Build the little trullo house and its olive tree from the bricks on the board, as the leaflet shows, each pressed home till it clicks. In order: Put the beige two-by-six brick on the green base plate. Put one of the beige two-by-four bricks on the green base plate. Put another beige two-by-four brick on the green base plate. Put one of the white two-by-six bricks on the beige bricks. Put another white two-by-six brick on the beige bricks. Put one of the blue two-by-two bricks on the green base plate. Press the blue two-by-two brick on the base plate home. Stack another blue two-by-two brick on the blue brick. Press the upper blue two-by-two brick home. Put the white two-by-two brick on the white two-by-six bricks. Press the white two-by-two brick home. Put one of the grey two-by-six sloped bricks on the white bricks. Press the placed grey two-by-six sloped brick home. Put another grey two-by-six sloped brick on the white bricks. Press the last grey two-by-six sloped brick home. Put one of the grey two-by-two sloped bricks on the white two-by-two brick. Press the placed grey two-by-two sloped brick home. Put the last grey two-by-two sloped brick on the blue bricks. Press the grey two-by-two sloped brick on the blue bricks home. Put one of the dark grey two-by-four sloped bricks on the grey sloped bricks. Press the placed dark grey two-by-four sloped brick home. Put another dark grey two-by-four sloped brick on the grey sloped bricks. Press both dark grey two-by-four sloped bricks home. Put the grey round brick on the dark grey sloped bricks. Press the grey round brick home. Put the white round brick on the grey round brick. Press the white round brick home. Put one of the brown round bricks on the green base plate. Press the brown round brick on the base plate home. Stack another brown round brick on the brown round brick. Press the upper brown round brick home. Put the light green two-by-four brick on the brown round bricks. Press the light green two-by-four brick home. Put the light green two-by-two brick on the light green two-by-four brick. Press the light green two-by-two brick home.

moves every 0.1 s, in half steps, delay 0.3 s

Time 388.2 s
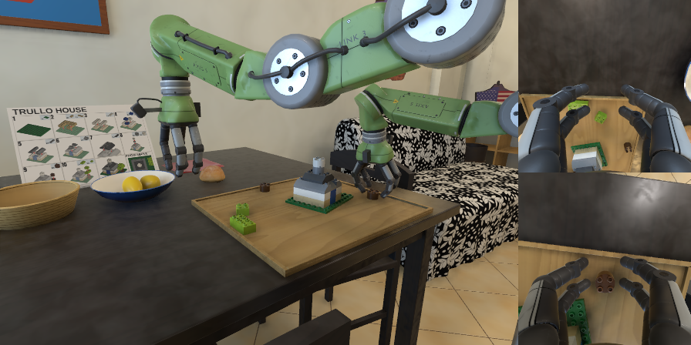C515 R582568454518597516568500426045t518469647i518530647m482530647r482470646e627511391 L456539407500600500443500582045t519531647i518470647m482470647r482530647e515494361

hold
R502500499
hold
Rt500504500i500497500m500497500r500502500
Rt500506500i500495500m500495500r500508500
Rm500495500r500510500
Rt500506500i500495500m500495500r500505500
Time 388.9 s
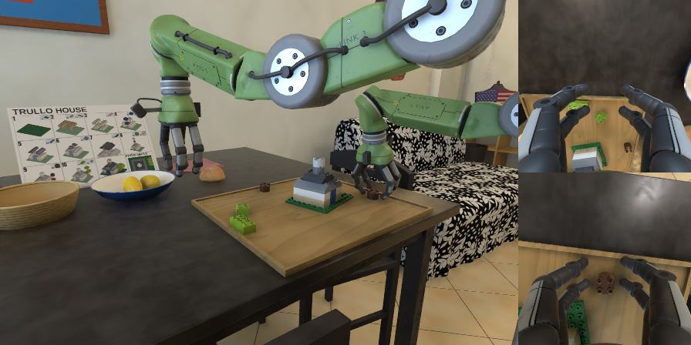C515 R582569454518597516568500426045t518469647i518530647m482530647r482470646e628511391 L456539407500600500443500582045t519531647i518470647m482470647r482530647e515494361

Rt500505500i500495500m500495500r500504500
Ri500495500m500495500
Rt500504499i500495499m500494499r500506499
Rt500510496i500486495m500485495r500516495
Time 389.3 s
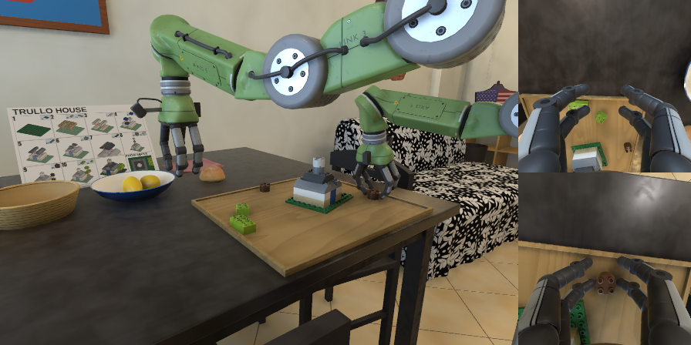C515 R582569454518597516568500426031t518478647i518524647m482524647r482477646e628511391 L456539407500600500443500582045t519531647i518470647m482470647r482530647e515494361

Rt500500499i500499500m500497500r500502500
Rt500497501m500497500
hold
Rm500496499r500502500
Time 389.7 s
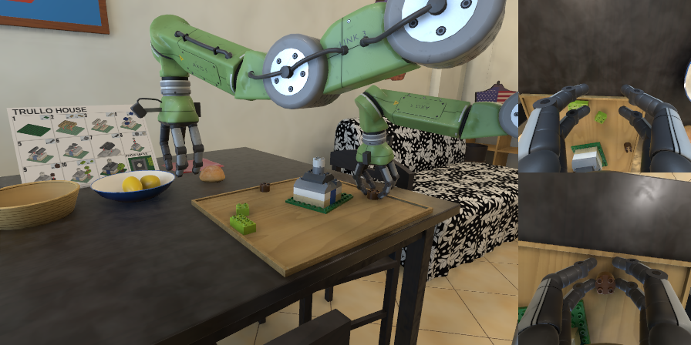C515 R582569454518597516568500426015t518485645i518516644m482522647r482479646e628511391 L456539407500600500443500582045t519531647i518470647m482470647r482530647e515494361

Rm500495499
hold
R502498499m500495498r500503499
R502488499m500495498r500504499
R497476500m500494498
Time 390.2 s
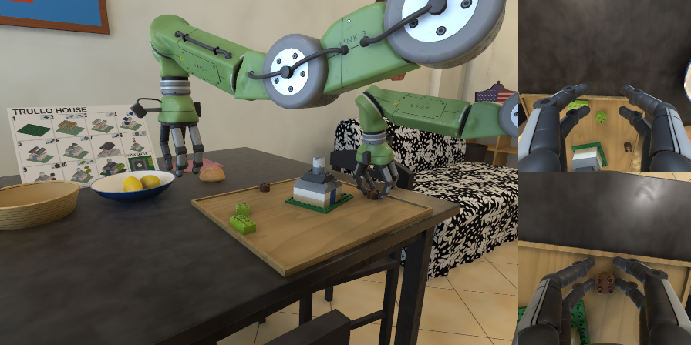C515 R582569454518597516568500426025t518479647i518520646m482523647r482478647e628511391 L456539407500600500443500582045t519531647i518470647m482470647r482530647e515494361

R485462504500498500500r500505499
R469454513500496500500r500506499
R442456521500494500500r500506498
R419464530500492500500m500494499
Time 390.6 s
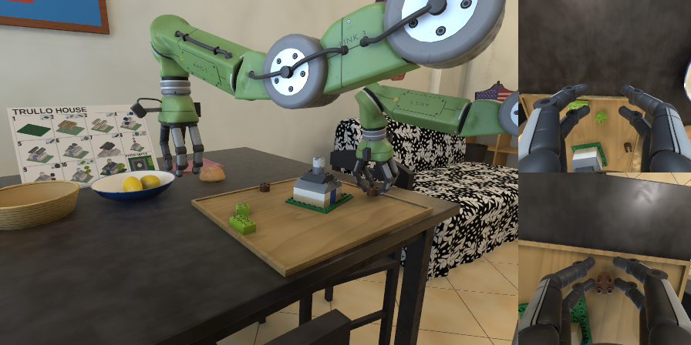C515 R582566454518597516568500426025t518479647i518520646m482522647r482477647e627510391 L456539407500600500443500582045t519531647i518470647m482470647r482530647e515494361

R409478533500492500500r500507498
R409490533500492500500
R419504527501492502500m500493498r500507498
R435514522501494502500 L503498497
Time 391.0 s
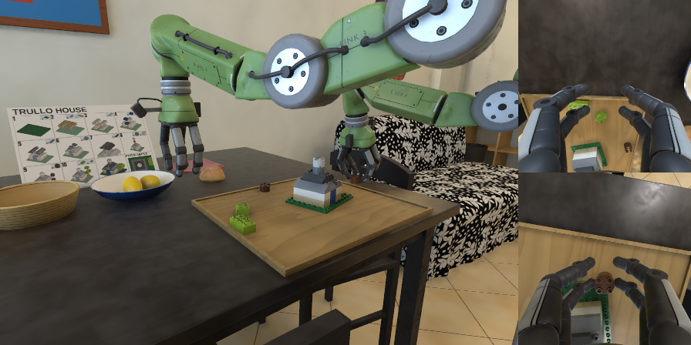C515 R566557460517597517572500430025t518479647i518520646m482522647r482478647e615507402 L456539407500600500443500582045t519531647i518470647m482470647r482530647e515494361

R460522512r500508498
R482526507500498503500
R494524502m500492498
R500516500
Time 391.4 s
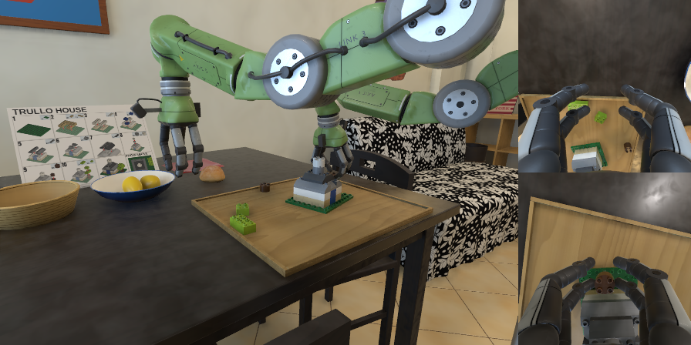C515 R551560465517597518574499433025t518479647i518520646m482522647r482478647e603507410 L456539407500600500443500582045t519531647i518470647m482470647r482530647e515494361

R502510499r500509498
R503508500
R503504500r500509497
Rm500491497r500509497
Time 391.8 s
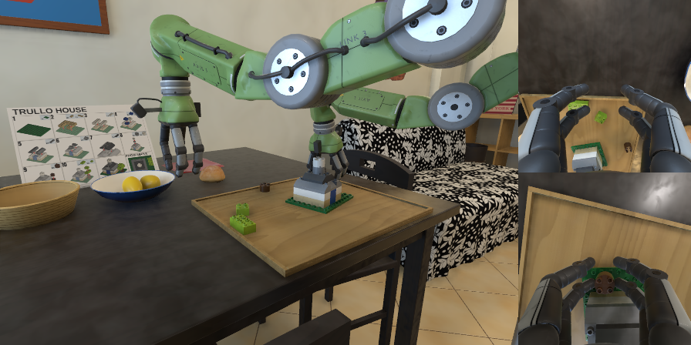C515 R550563466516597518575499434025t518479647i518520646m482522647r482478647e603508410 L456539406500600500443500582045t519531647i518470647m482470647r482530647e515494361

R502500499
R502500499r500509497
Rr500510497
Rm500490497
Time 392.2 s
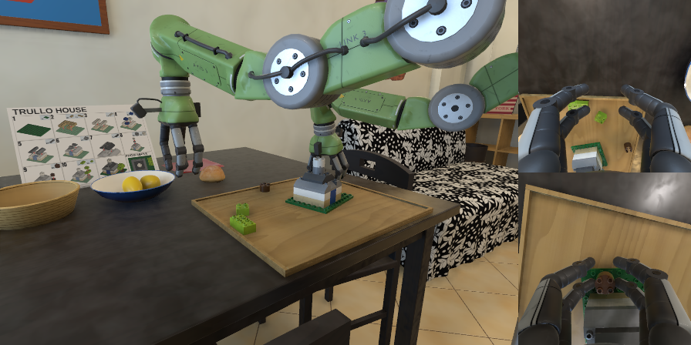C515 R551564466516597518575500434025t518479647i518520646m482522647r482478647e603509410 L456539406500600500443500582045t519531647i518470647m482470647r482530647e515494361

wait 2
R506504498503500500500
R509508498504500502500r500511497
R507508499m500489497
R503504500
R502502499
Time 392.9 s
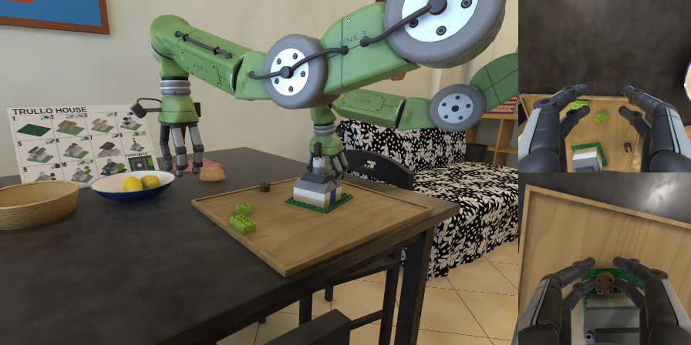C515 R551565466516597519575501434025t518479647i518520646m482522647r482478647e604510409 L456539407500600500443500582045t519531647i518470647m482470647r482530647e515494361

R502502499
R502504499
Rm500488496r500512496
hold
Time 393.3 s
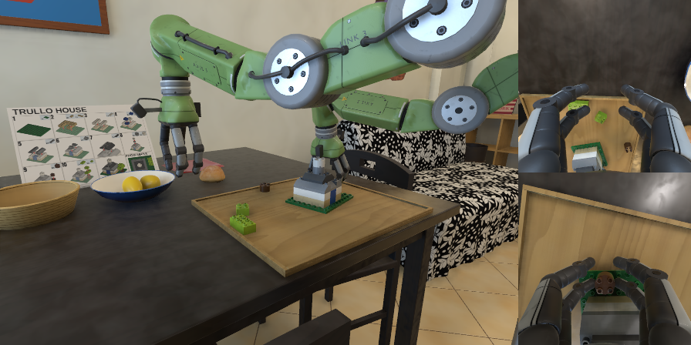C515 R551566466515597519575501434025t518479647i518520646m482522647r482479647e605510409 L456539407500600500443500582045t519531647i518470647m482470647r482530647e515494361

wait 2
Rt500494500i500506500m500494497r500506497
Rt500491500i500509500m500499498r500501497
Rm500500498r500500498
Rm500501499r500499498
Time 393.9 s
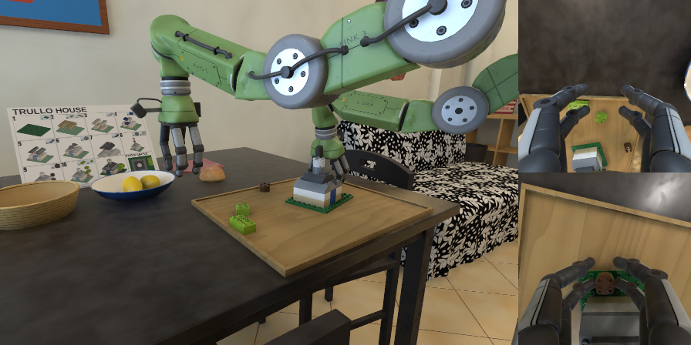C515 R551567466515597519575501434025t518479647i518520646m482521647r482479647e605510409 L456539406500600500443500582045t519531647i518470647m482470647r482530647e515494361

Rm500502499r500498500
Ri500501500m500503500r500497500
Rm500504501r500496501
R502498499m500505502r500495502
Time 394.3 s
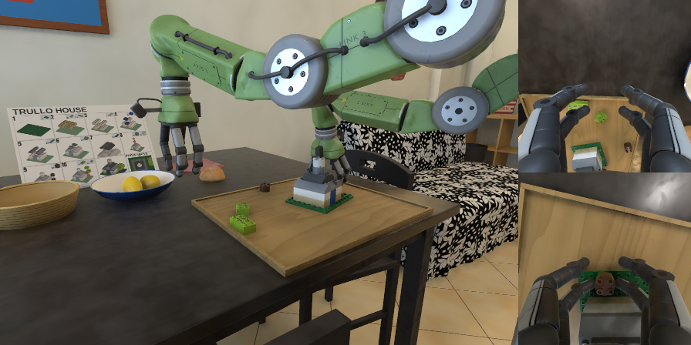C515 R551567466515597519575501434042t518471647i518529646m482523645r482477645e605510409 L456539407500600500443500582045t519531647i518470647m482470647r482530647e515494361

R502496499
Rr500497501
R503492500
R503484500m500501500
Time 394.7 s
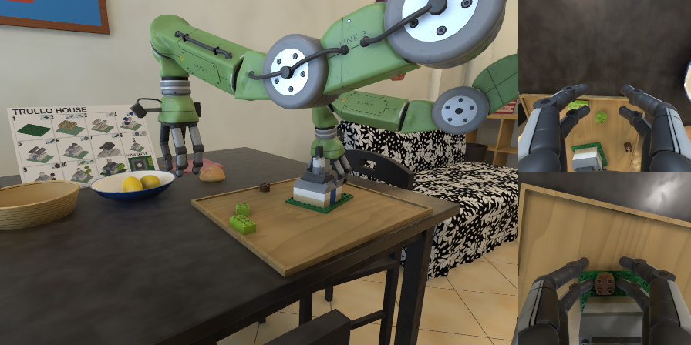C515 R551567466515597519575501434043t518470647i518529646m482528646r482472646e605510409 L456539406500600500443500582045t519531647i518470647m482470647r482530647e515494361

R502476499498500501500
R502474499495498504500
R503480500491500508500
R504490502486500511500
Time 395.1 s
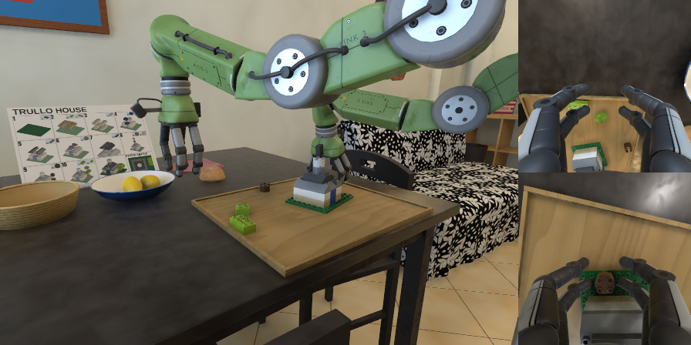C515 R551565466515597520575502434043t518470647i518529646m482529647r482471647e605510409 L456539407500600500443500582045t519531647i518470647m482470647r482530647e515494361

R504498502481500515500
R504502502481500515500
R504502502485500513500
R503502500488500510500
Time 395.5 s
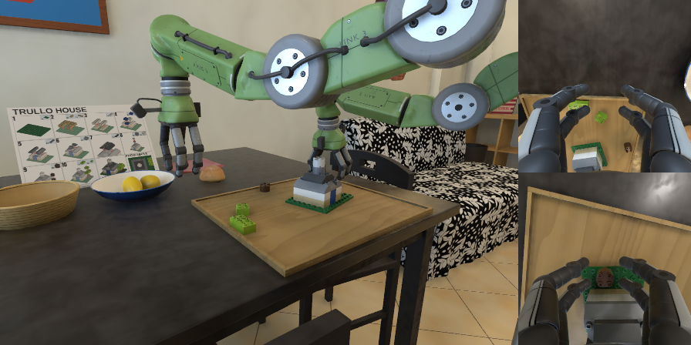C515 R551561466509599512575501434043t518470647i518529646m482530647r482470647e606509410 L456539406500600500443500582045t519531647i518470647m482470647r482530647e515494361

R503500500492500506500
hold
hold
hold
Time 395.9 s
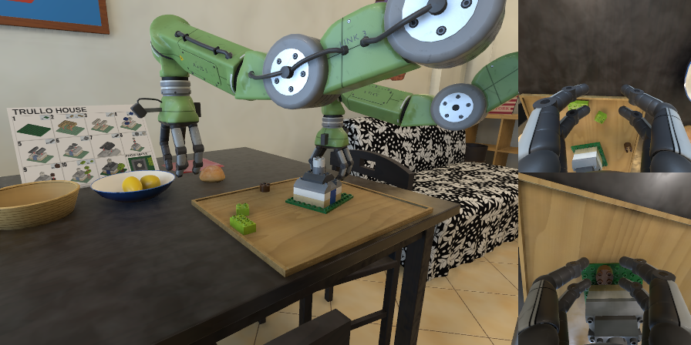C515 R552562466500600501575501434043t518470647i518529646m482530647r482470647e606509412 L456539407500600500443500582045t519531647i518470647m482470647r482530647e515494361

Rt500519500i500490502m500489501r500511501
Ri500491502m500490502r500509502
Rt500519500i500490502m500490502r500510502
Ri500487499m500488499r500512500
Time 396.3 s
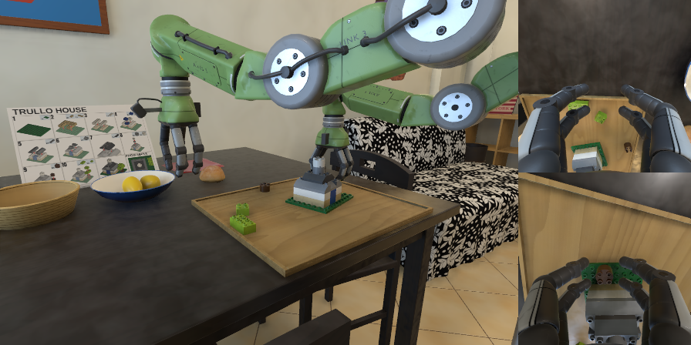C515 R552562466500600501575501434039t518473647i518528647m482528647r482472647e606509412 L456539406500600500443500582045t519531647i518470647m482470647r482530647e515494361

Ri500487498m500487498r500513498
Rr500511498
hold
hold
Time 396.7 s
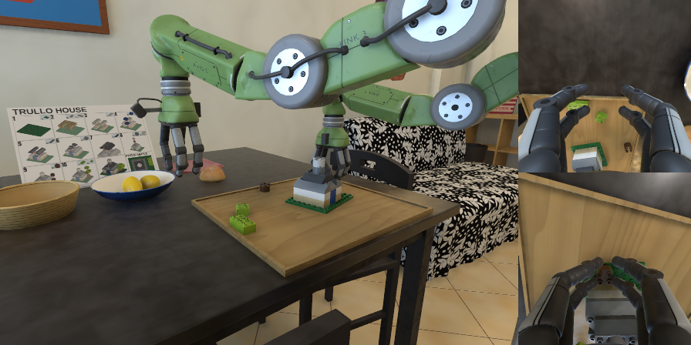C515 R552562466500600501575501434008t518492647i518516648m482516648r482483648e606509412 L456539407500600500443500582045t519531647i518470647m482470647r482530647e515494361

hold
R500504500
R500508500
R502510499
R503512497
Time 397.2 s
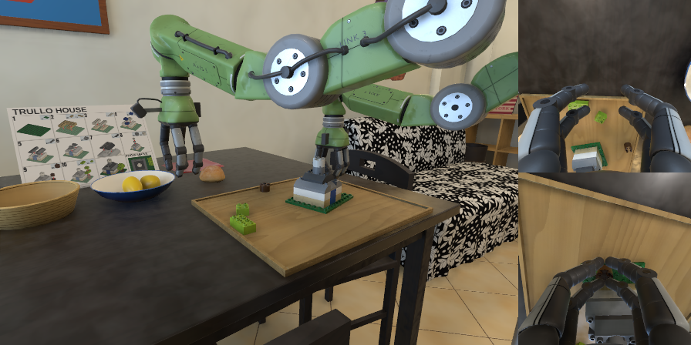C515 R552562466500600501575501434000t518492647i518509647m482508647r482492647e606509412 L456539407500600500443500582045t519531647i518470647m482470647r482530647e515494361

R505520496499500498500
R506528495m500501501r500499501
R508532494m500502502r500497503
R510534490m500504503
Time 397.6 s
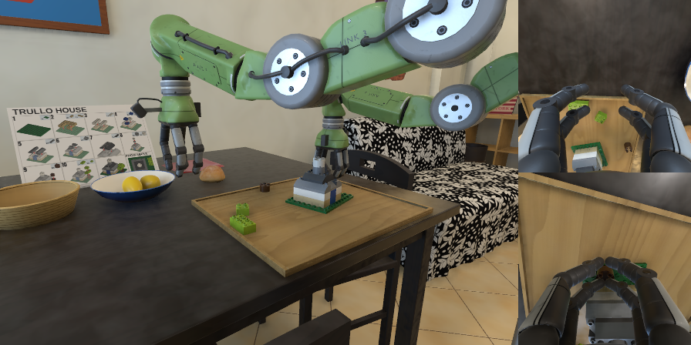C515 R551563466499600501575501434000t518492647i518509647m482507646r482493646e606509412 L456539406500600500443500582045t519531647i518470647m482470647r482530647e515494361

R510534490m500505504
hold
R508526491
R508518491
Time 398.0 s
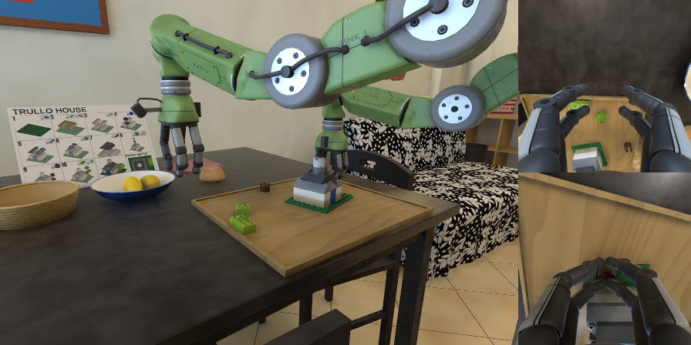C515 R551564467498600501575502434000t518492647i518509647m482506646r482494644e606510412 L456539406500600500443500582045t519531647i518470647m482470647r482530647e515494361

R505510493499500496500e502496496
R505498493e499492498
R505484493m500504499r500498501
R505470496m500504498r500499500
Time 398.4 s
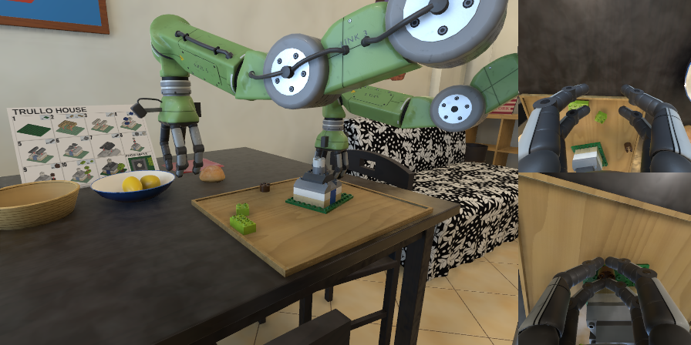C515 R551564467498600500575501434000t518492647i518509647m482506647r482494645e606510412 L456539406500600500443500582045t519531647i518470647m482470647r482530647e515494361

R502462499
R502466499m500499500
R502478499
R500488500
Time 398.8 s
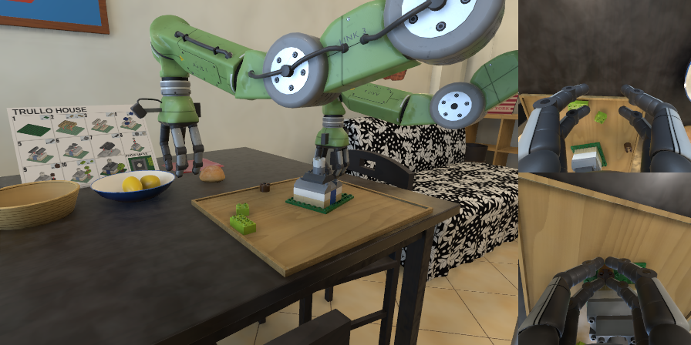C515 R552561466500600500575500434000t518492647i518509647m482509647r482492647e606508412 L456539407500600500443500582045t519531647i518470647m482470647r482530647e515494360

R500494500
Rm500499500
hold
hold
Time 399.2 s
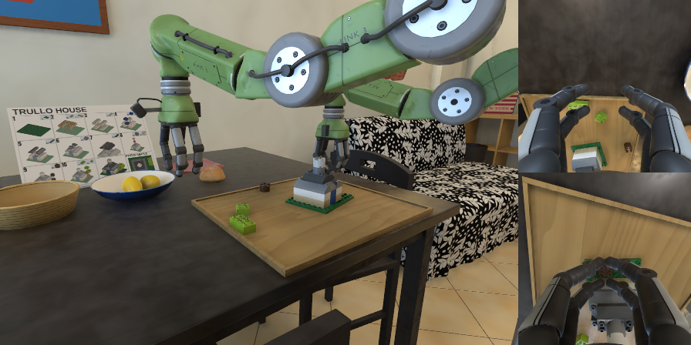C515 R551556466500600500575500434000t518492647i518509647m482509647r482492647e606506412 L456539406500600500443500582045t519531647i518470647m482470647r482530647e515494360

R499488498500504500500t500495500i500505500m500505500r500495500
R493478498500510500500t500489500i500510500m500511500r500489500
R482474500500520500500t500484500i500515500m500516500r500484500
R469476500500530500500t500482500i500518500m500518500r500481500
R456478500500542500500i500514500m500514500
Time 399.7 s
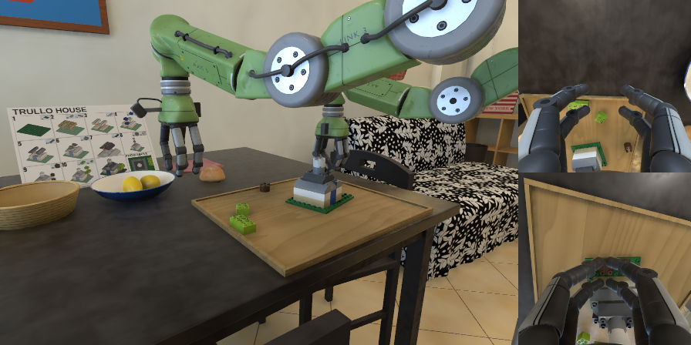C515 R551554466500600500574500432004t518490647i518510647m482510647r482490647e605505413 L456539406500600500443500582045t519531647i518470647m482470647r482530647e515494360

R449482501500552500500
R443488500500556500500
R443492500501558502500
R442494498501558502500
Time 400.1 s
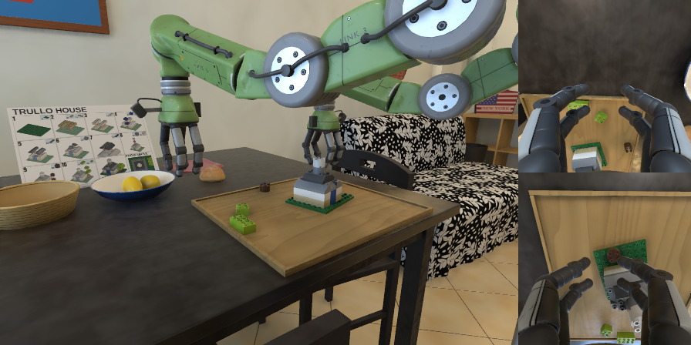C515 R543549466500600500554500416041t518471647i518528647m482528647r482472647e601504416 L456539407500600500443500582045t519531647i518470647m482470647r482530647e515494361

R443498500501558502500
R443500500501558502500
R443504500500558503500
R443506500500558503500
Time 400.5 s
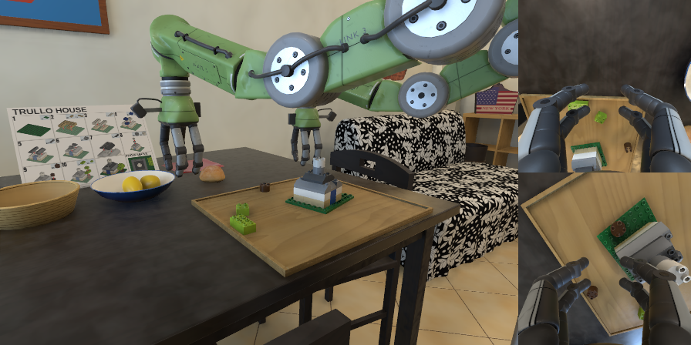C515 R529548467501600500510500400044t518470647i518530647m482530647r482470647e589502421 L456539407500600500443500582045t519531647i518470647m482470647r482530647e515494360

R443510500501558502500
R446514500501556502500
R450518499501552502500
R459524500501544502500
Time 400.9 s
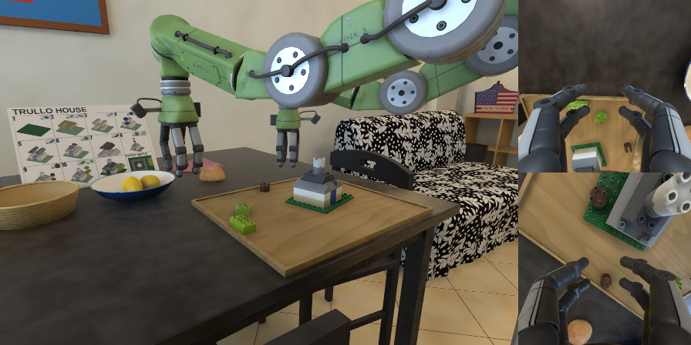C515 R517550467501600500468500405044t518470647i518530647m482531647r482470647e579501425 L456539407500600500443500582045t519531647i518470647m482470647r482530647e516494360

R469528500500534503500
R482528500501522504500
R492528499503512503500
R499524498
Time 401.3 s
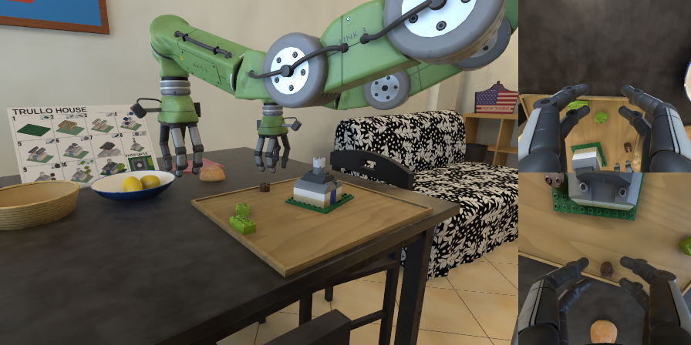C515 R507555467501600499439500421044t518470647i518530647m482531647r482470647e572498427 L456539406500600500443500582045t519531647i518470647m482470647r482530647e516494360

R502514499
R503508500
R503506500
R503504500
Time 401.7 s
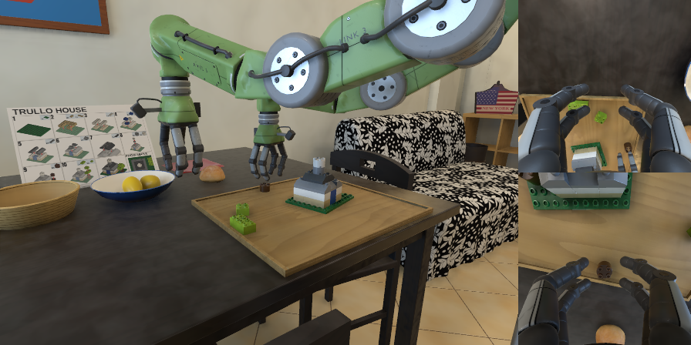C515 R505560467500600500435500424044t518470647i518530647m482530647r482470647e571499427 L456539406500600500443500582045t519531647i518470647m482470647r482530647e516494360

hold
hold
hold
hold
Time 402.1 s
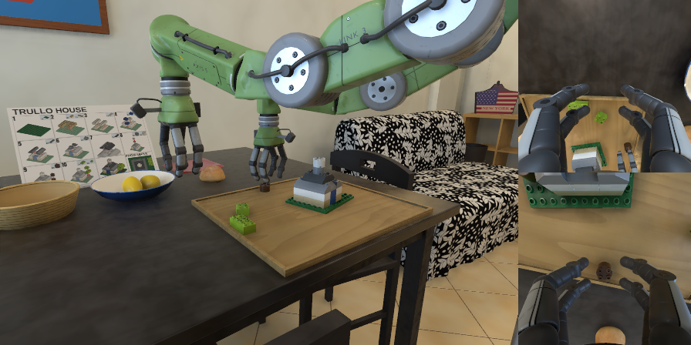C515 R505561467500600500435500424044t518470647i518530647m482531647r482470647e572499427 L456539406500600500443500582045t519531647i518470647m482470647r482530647e516494360

hold
R503508500500502500500
R503516500
R503522500
R503524500498500501500
R503526500
R503520500
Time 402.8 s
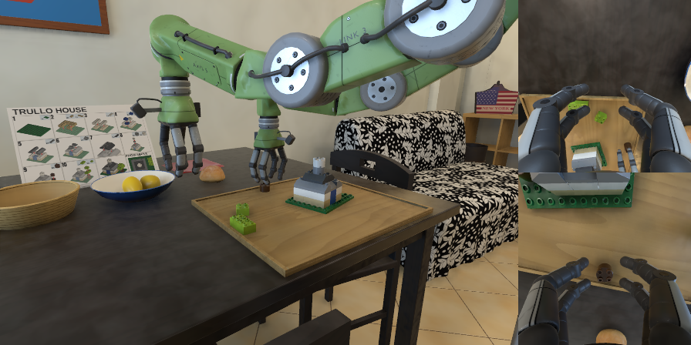C515 R505564467500600500434500425044t518470647i518530647m482531647r482470647e572499427 L456539406500600500443500582045t519531647i518470647m482470647r482530647e516494360

R502514499
R502508499
R502506499
hold
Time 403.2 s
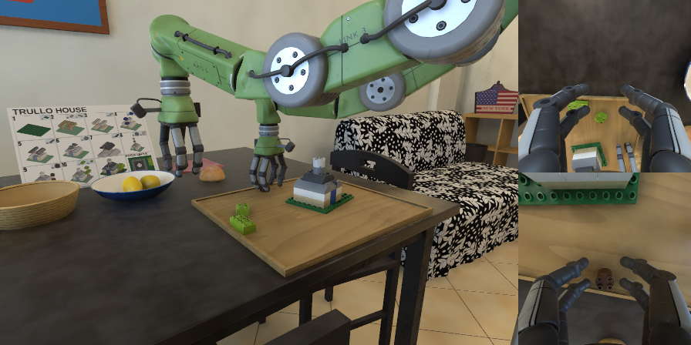C515 R505569467500600499434500425044t518470647i518530647m482530647r482470647e571500427 L456539406500600500443500582045t519531647i518470647m482470647r482530647e516494360

hold
hold
hold
hold
